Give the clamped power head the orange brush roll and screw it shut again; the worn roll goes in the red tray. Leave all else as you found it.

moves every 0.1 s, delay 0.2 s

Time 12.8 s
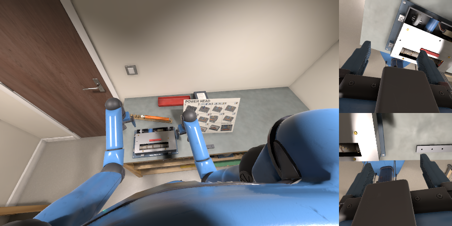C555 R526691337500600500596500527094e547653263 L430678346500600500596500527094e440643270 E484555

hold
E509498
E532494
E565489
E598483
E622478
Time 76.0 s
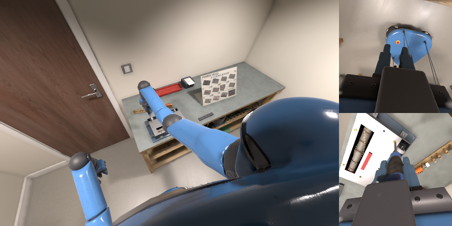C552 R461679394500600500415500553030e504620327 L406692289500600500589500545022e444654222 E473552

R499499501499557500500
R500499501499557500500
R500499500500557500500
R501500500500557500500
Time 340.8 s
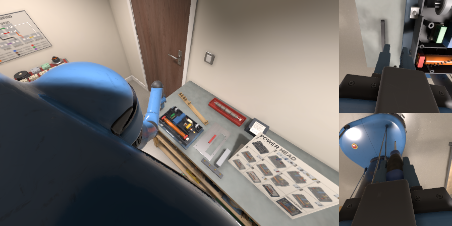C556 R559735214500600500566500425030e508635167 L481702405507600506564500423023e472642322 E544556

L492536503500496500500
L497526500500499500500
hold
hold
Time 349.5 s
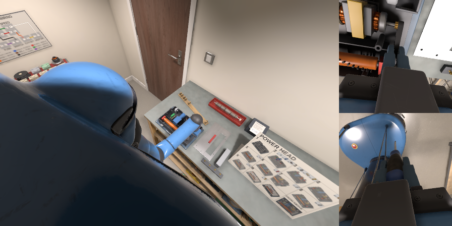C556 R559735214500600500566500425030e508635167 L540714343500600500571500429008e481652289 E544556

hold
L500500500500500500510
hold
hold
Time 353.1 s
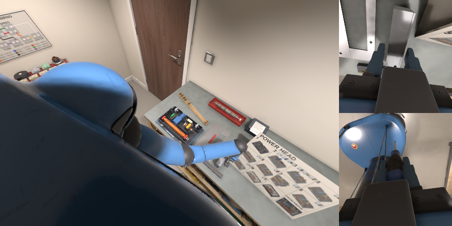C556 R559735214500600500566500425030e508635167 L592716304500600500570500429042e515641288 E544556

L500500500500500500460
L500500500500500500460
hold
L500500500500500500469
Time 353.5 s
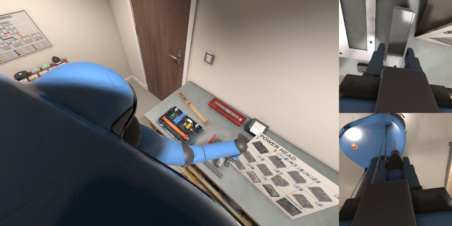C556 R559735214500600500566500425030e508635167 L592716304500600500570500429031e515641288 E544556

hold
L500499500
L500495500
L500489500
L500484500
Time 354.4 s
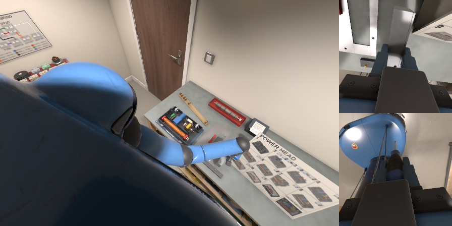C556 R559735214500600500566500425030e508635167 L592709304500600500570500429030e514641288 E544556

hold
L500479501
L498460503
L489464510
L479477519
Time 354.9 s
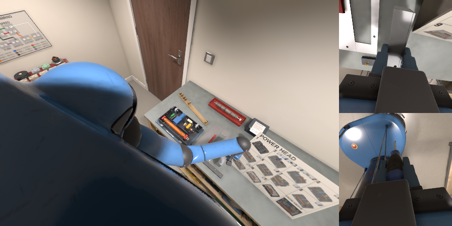C556 R558735213500600500566500425030e507635167 L592702305500600500570500429030e513642288 E544556

L470488526
L464496529
L460499530
L459499530
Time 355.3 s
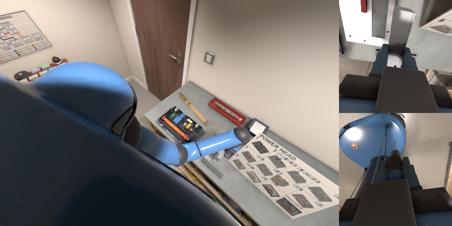C556 R559735214500600500566500425030e508635168 L581694313500600500570500429030e504646290 E544556

L459500530
L460500530
L460500530
L460500530
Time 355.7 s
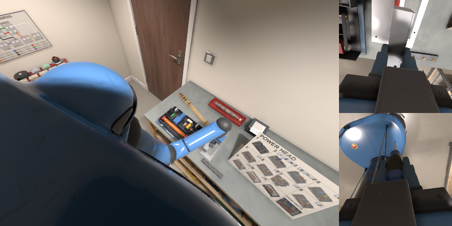C556 R559735214500600500566500425030e508635167 L564693327500600500570500429030e492650291 E544556

L458499528
L460499525
L475500515
hold
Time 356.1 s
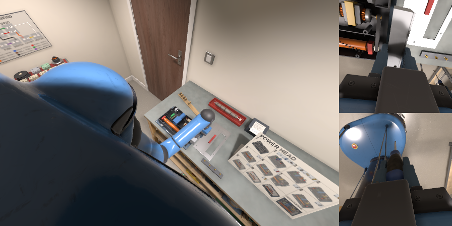C556 R559735213500600500566500425030e508635167 L545693339500600500570499429030e484651290 E544556

hold
hold
hold
hold
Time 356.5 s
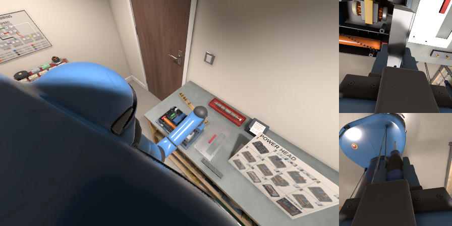C556 R559735214500600500566500425030e508635167 L542693342500600500570500429030e483652290 E544556

L499508501500499500500
L498517501
L499516500
L500510500
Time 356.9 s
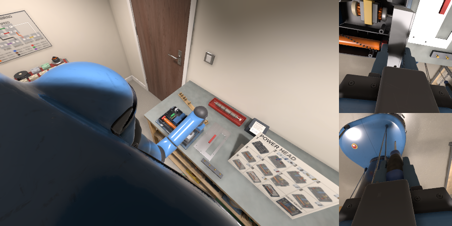C556 R559735214500600500566500425030e508635167 L541696342500600500571500429030e483652290 E544556

L499506498
L497505497
L497506497
L498507499
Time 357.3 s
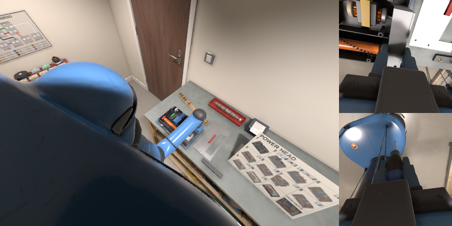C556 R558735214500600500566500425030e508635167 L541701341500600500571500429030e481652288 E544556

L499508500
L500508500
hold
L500501499
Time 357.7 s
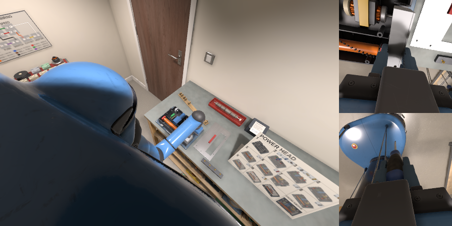C556 R559735214500600500566500425030e508635167 L540704341500600500571500429030e481652288 E544556

hold
hold
L500507500
L500513501
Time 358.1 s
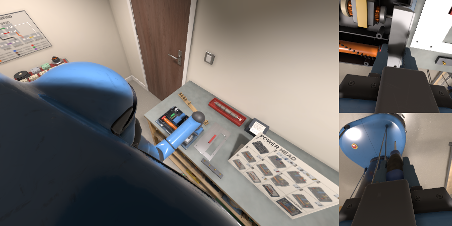C556 R559735213500600500566500425030e508635167 L540705341500600500571500429030e481652288 E544556

L500513501
L501509500
L500507500
L500506500
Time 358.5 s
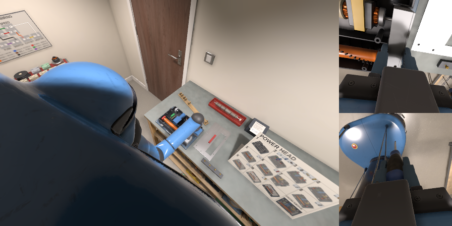C556 R559735214500600500566500425030e508635167 L540710341500600500571500429030e481652288 E544556

L500504500
hold
hold
L500503500
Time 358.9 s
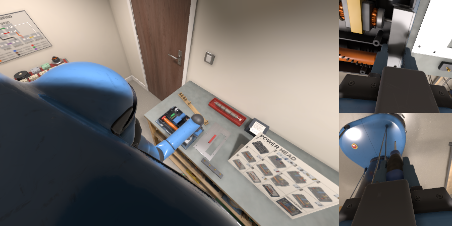C556 R559735214500600500566500425030e508635167 L541712341500600500571500429030e481652288 E544556

L500506500
L500509500
L500511500
L499511500
L499510500
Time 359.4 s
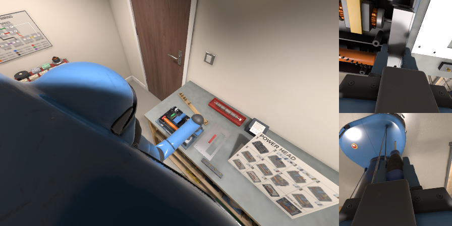C556 R559735214500600500566500425030e508636168 L541712342500600500571500429030e482652289 E544556

L499507500
L500504500
L500500500
L500497500
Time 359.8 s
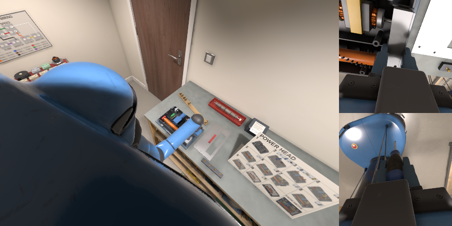C556 R559735214500600500566500425030e508636168 L541712342500600500571500429030e481652289 E544556

L500496500
hold
hold
L500497500
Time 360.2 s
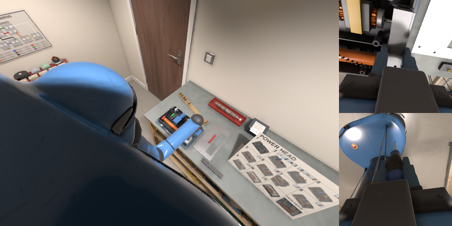C556 R558735213500600500566500425030e507635167 L540712341500600500571500429030e480652287 E544556

L500498500500500500510
L500499500500500500507
hold
hold
L499498499
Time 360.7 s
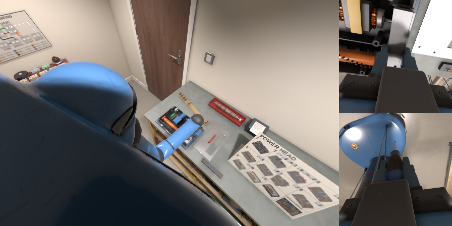C556 R559735214500600500566500425030e508635167 L541712341500600500571500429039e481652288 E544556

L499486499
L502475500
L514475503
L528482505
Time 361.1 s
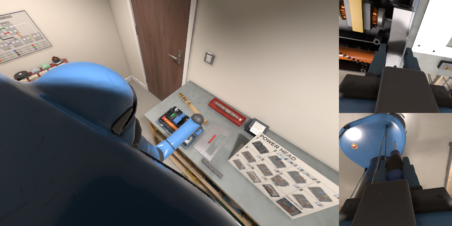C556 R559735213500600500566500425030e508635167 L541707341500600500571500429037e481652288 E544556

L542492506
L551499505500500500503
L555500502
L555499499
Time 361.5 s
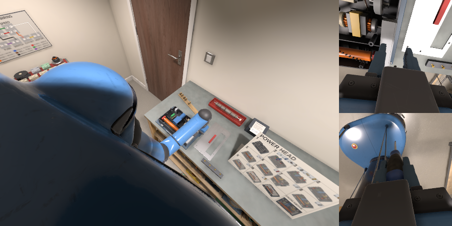C556 R559735214500600500566500425030e508635167 L555701344500600500571500429037e494648296 E544556

L550502496
L542508494
L527524495
L512537497
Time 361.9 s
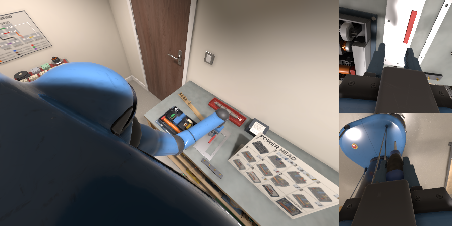C556 R558735213500600500566500425030e507635167 L578702343499600500571501429040e511640302 E544556

L502528499
hold
hold
L499500500
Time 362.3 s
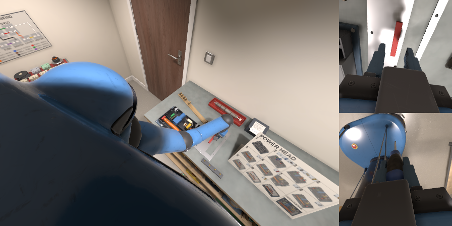C556 R558735213500600500566500425030e507635167 L583713341500600500571500429040e515637303 E544556

L500502500
L500514500
L500526500499500500500
L499527500
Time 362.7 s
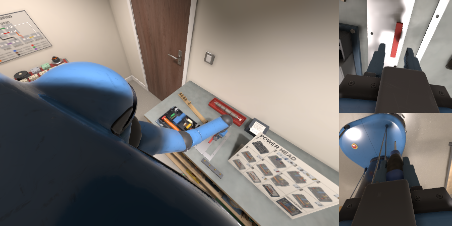C556 R559735214500600500566500425030e508635167 L583714342500600500571500429040e515637304 E544556

L500519500
L499510499
hold
hold
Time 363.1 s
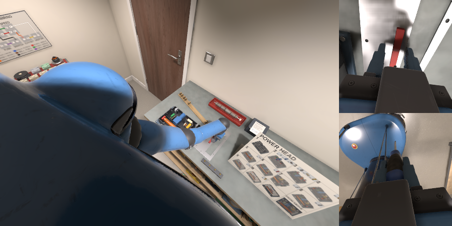C556 R558735213500600500566500425030e507635167 L583725341500600499571500429040e519634306 E544556

hold
hold
L500500500500500500460
hold
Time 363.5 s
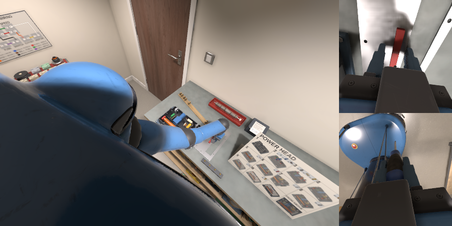C556 R559735214500600500566500425030e508635167 L583725341500600500571500429040e519634306 E544556

hold
hold
hold
hold
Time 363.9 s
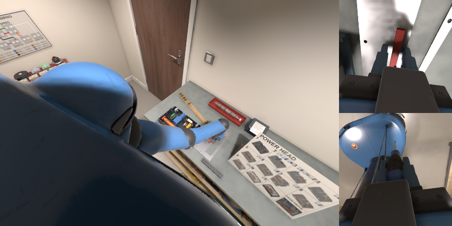C556 R559735214500600500566500425030e508635167 L583725341500600500571500429016e518634306 E544556

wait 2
L500497501
L501493501
L501486500
L500479499
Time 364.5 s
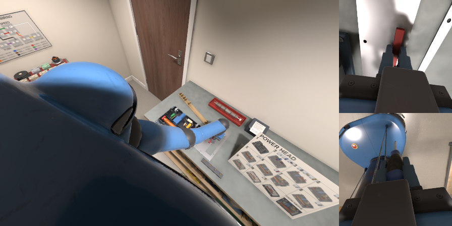C556 R559735213500600500566500425030e508635167 L582724341500600499571500429014e518635305 E544556

L499481499
L500489500
hold
hold
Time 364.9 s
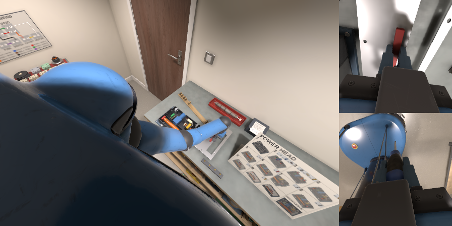C556 R559735214500600500566500425030e508635167 L583717341500600500571500429014e515637304 E544556

hold
L502477501
L502456502
L496454504501504500500
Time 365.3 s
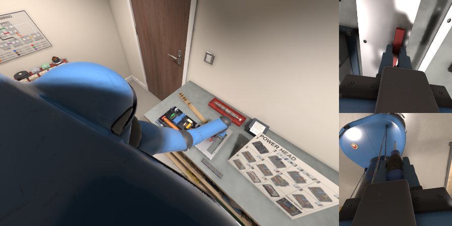C556 R558735213500600500566500425030e507635167 L582716341500600499571500429014e515637303 E544556

L488463508500508500500
L479474514500514500500
L471484520500520500500
L465494523500524501500
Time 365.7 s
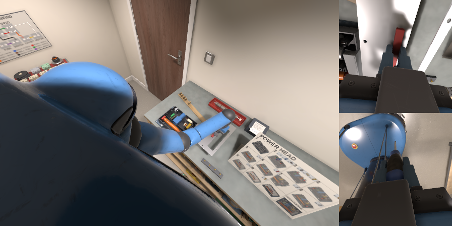C556 R559735214500600500566500425030e508635168 L580699345501600500564499423014e510640303 E544556

L461498525500527501500
L459500523500528500500
L458500520501528500500
L458499518501528500500
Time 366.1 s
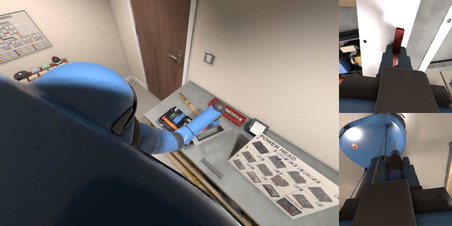C556 R559735213500600500566500425030e507635167 L564696354500600499530499405014e501644304 E544556

L458498516500529500500
L457499514500529501500
L457499512501528501500
L458498509501528500500
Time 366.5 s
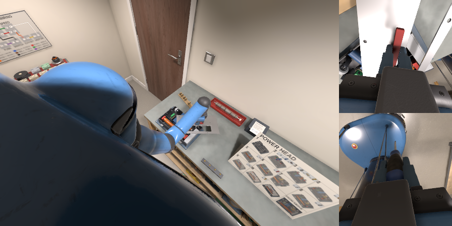C556 R559735214500600500566500425030e508635167 L545696362501600499486499401014e491647303 E544556

L458497506500528500500
L458496504500528501500
L461496502500527501500
L476498500500517500500
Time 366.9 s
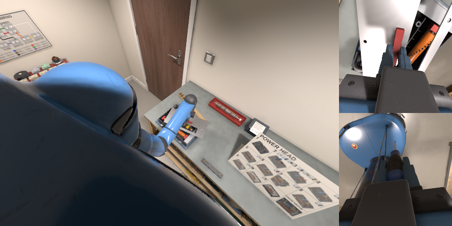C556 R559735213500600500566500425030e508635167 L527696366500600500445500416014e483650299 E544556

L492499500
hold
hold
hold
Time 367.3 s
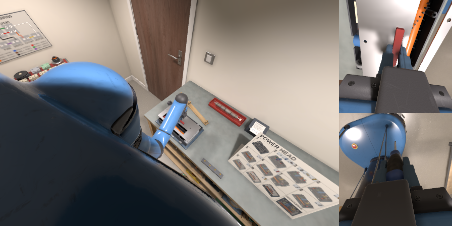C556 R559735213500600500566500425030e508635167 L518695366500600500429500429014e481651297 E544556

hold
L500510499
L500521499
L500522499
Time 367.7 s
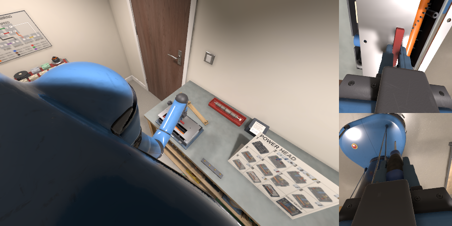C556 R559735213500600500566500425030e508635167 L518696367500600500429500429014e480651297 E544556

L500518500501500500500
L500514500
L500510499
L500504499
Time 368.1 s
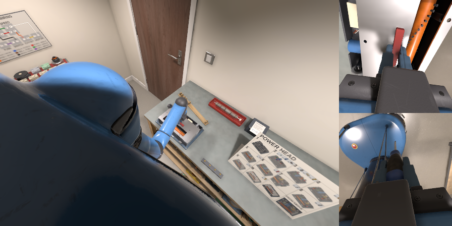C556 R559735213500600500566500425030e508635167 L518706366500600500429500429014e480651296 E544556

hold
hold
L501500499500500500520
hold
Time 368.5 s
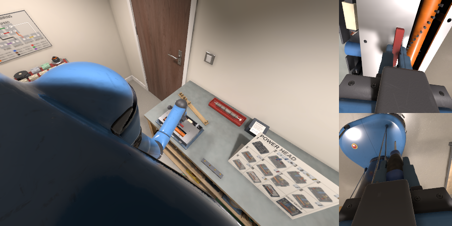C556 R559735213500600500566500425030e508635167 L518708366500600500429500429014e480651296 E544556

hold
hold
hold
hold
L500498499500500500488
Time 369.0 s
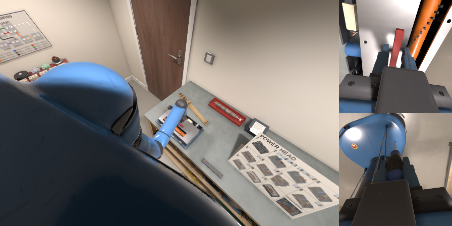C556 R559735214500600500566500425030e508635167 L518708366500600500429500429034e480651296 E544556

L502490498500498500500
L507482495500495500500
L520486485500487500500
L532494474500478500500
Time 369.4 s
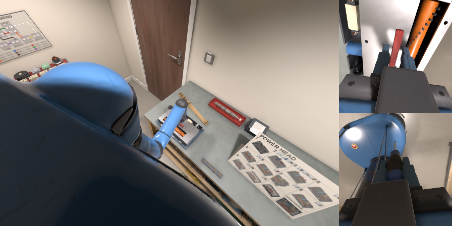C556 R559735213500600500566500425030e508635167 L520704365500600500432500427022e480651296 E544556

L537499467500474500500
L537500465499472500500
L535500463499472499500
L533500461500472499500
